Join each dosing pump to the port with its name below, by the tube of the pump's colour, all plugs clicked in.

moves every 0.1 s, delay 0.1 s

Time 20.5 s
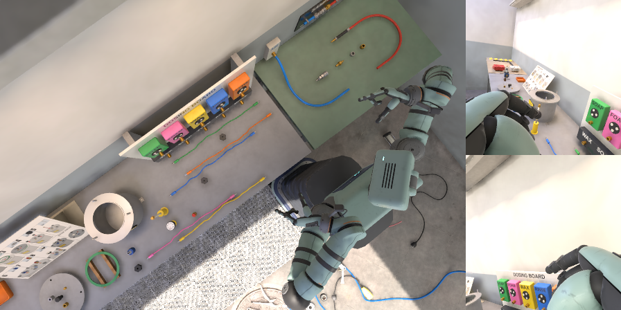C587 R608702293429541442430470565061t513489603i513589604m505537562e683739325 L544718216449554567583509555061t513511603i513412604m505463562e534725128

B508561501
B509565501
R480489490 L469496457 B509574501
R503503506500502499500 L495498480511494495500e535473503 B512596496
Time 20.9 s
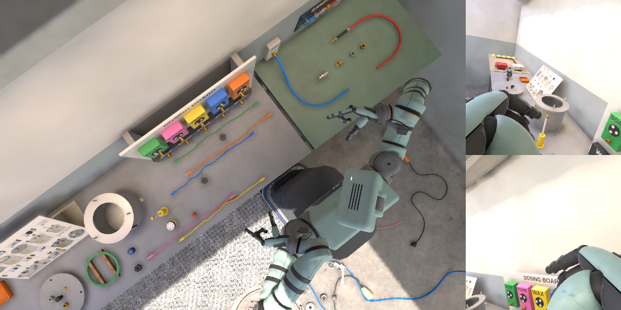C587 R579696276429545446431467564061t513489603i513589604m505537562e669738317 L516716196448550570580499560061t513511603i513412604m505463562e521724118

R520521524495498497500 L514502509502499499500e524467513 B510612495
R522521522494497498500 L522504518494502503500e521463520 B507600499
R526512517496499501500 L527500516492501505500e521465520 B508577502
R536504518498501505500e515504493 L535499526492504506500e513473521 B508564503
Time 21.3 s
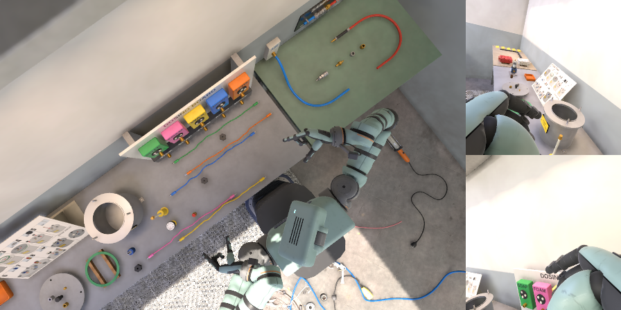C587 R548702260431544443429473565061t513489603i513589604m505537562e647749292 L483718177448551568580501560061t513511603i513412604m505463562e491713104

R528503513e511492492 L531502532493507505500e503481519 B508556502
R510505505500500501500e504488495 L515504519496506502500e501490510 B507551501
R498504498 B507546501
R515501504 L512497505500500501500 B500501500
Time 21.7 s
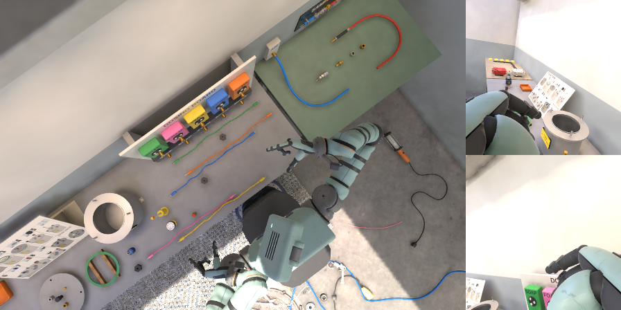C587 R539702256430542443430472565061t513489603i513589604m505537562e639750284 L475720176450554568583506556061t513511603i513412604m505463562e480708102

R519501506
B500504499
R487481493 L485485496497500501500 B500506499
hold
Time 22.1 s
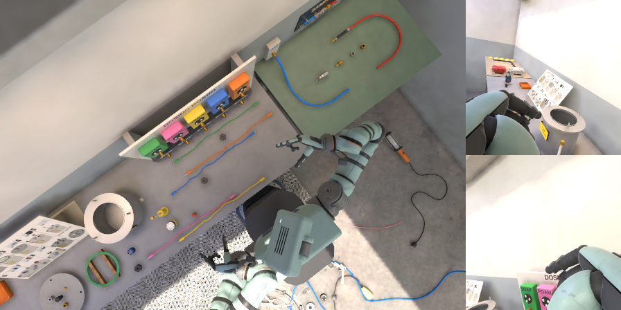C587 R545705259429540442430471565061t513489603i513589604m505537562e639751283 L482720179449553568583508556061t513511603i513412604m505463562e479708102

R493492493500501499500
hold
hold
hold
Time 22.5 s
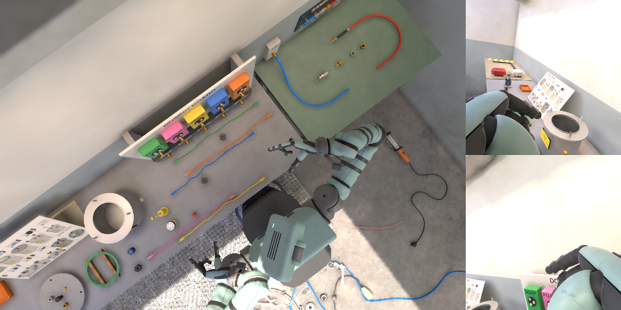C587 R542702257429541443431471566061t513489603i513589604m505537562e639749282 L478718177449553568583508556061t513511603i513412604m505463562e479708102

hold
R499502496 L497503497
hold
hold
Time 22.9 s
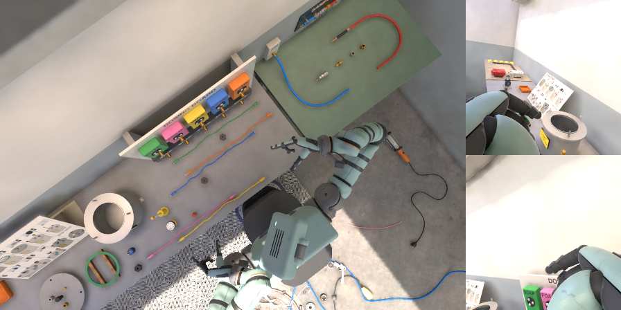C587 R542702257429541443431471566061t513489603i513589604m505537562e639749282 L478718177449553568583508556061t513511603i513412604m505463562e479709101

hold
hold
B500504500
B502516500
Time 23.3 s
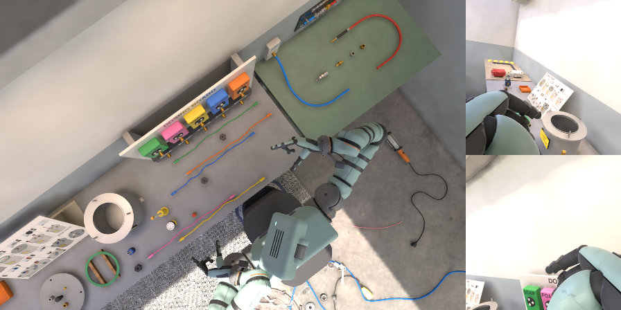C587 R543702257429541443431471566061t513489603i513589604m505537562e639749282 L478718178449553568583508556061t513511603i513412604m505463562e478709101

B504531499
B505541499
B504542499
B504534500
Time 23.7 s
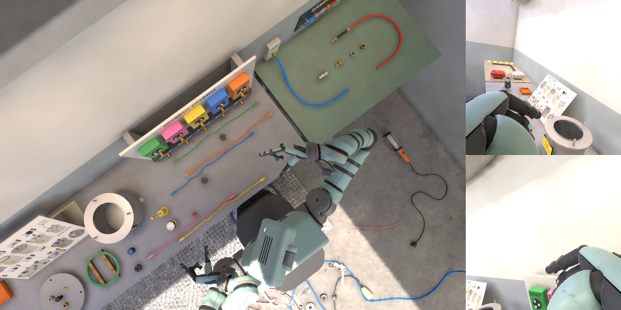C587 R527702248429542443431472566061t513489603i513589604m505537562e625748274 L463719169450553568583507556061t513511603i513412604m505463562e464709093

B502519500
hold
hold
hold
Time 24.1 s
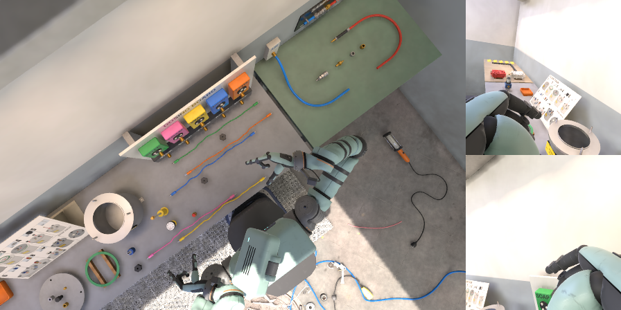C587 R525702247428541443431471566061t513489603i513589604m505537562e622749271 L461718167449553568583508556061t513511603i513412604m505463562e461708091

hold
hold
hold
hold
